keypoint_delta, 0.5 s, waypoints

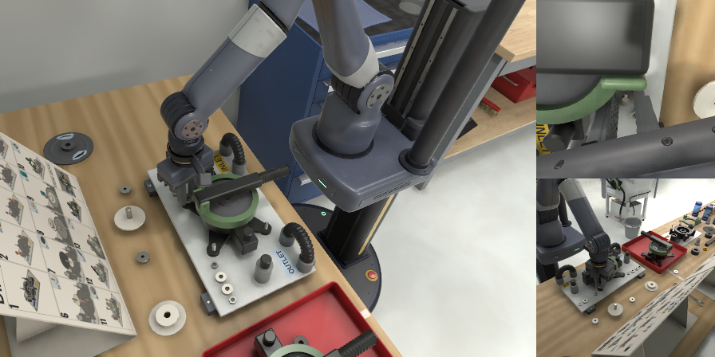R -86 710 574, 1 100 0, -67 0 -74, 20. Base. Camera 740, 10 74 67, 99 -13 0

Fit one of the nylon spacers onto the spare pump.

R500506500497500497504500504
